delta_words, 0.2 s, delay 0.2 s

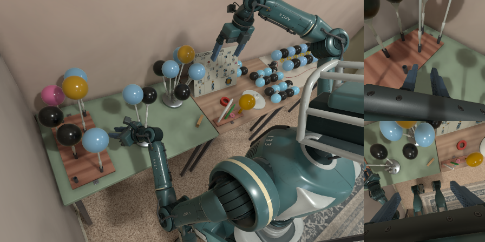R 277 439 677, 0 100 0, 86 0 52, 110. L -107 810 505, -76 57 31, 44 11 89, 29. Base. Camera 908, 19 78 60, 97 -23 0

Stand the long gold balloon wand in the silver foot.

R right 0 L left 92 down 10 away 17 tipaway 8 ccw 6 tipleft 3 B500500500
